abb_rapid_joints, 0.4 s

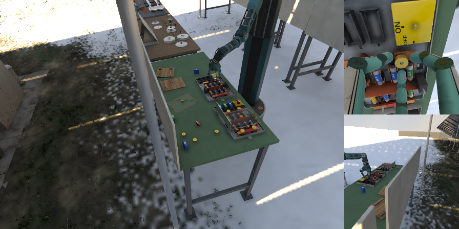R joints 1 27 63 -29 -78 -111, 541 -41 907, -6 13 -99, -39 91 15, 35, tips 0 -26 153, 22 13 152, -22 13 152. Torso joints 834. Base. Camera 1783 746 1890, -48 -54 -69, -68 72 -9
MoveAbsJ [1.0,26.9,63.0,-29.3,-77.6,-110.8], vmax, fine, tool0;
g_MoveTo 35.5;
Set_thumb [0.0,-26.4,152.7];
Set_index [22.4,12.9,152.0];
Set_middle [-22.4,12.9,152.3];
Set_torso [834.4];
Set_base [0.0,0.0,0.0];

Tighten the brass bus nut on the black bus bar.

MoveAbsJ [2.2,24.2,66.7,-22.0,-67.0,-135.1], vmax, fine, tool0;
Set_index [22.5,13.2,152.1];
Set_middle [-21.9,12.4,152.4];
